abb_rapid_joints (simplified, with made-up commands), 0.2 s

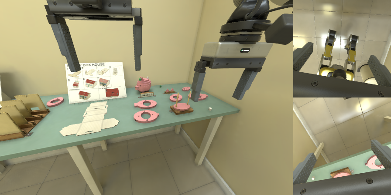R joints 153 46 -120 107 -46 98 -128, 343 -211 267, 0 0 -100, 0 100 0, 110. L joints 150 18 -106 83 145 -103 63, 338 53 349, 0 0 -100, 0 -100 0, 110. Torso joints 238. Base. Head -5 28. Camera 131 -8 380, 88 -8 -46, -9 -100 0
T_ROB_R: MoveAbsJ [153.1,46.2,-120.2,106.7,-46.2,98.0,-128.0], v10, fine, tool0;
T_ROB_R: g_MoveTo 110.0;
T_ROB_L: MoveAbsJ [149.6,17.8,-106.0,82.6,145.1,-102.6,63.0], v10, fine, tool0;
T_ROB_L: g_MoveTo 110.0;
Set_torso [238.1];
Set_base [0.0,0.0,0.0];
Set_head [-4.9,27.6];

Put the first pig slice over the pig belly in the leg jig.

Set_base [0.0,0.0,4.9];
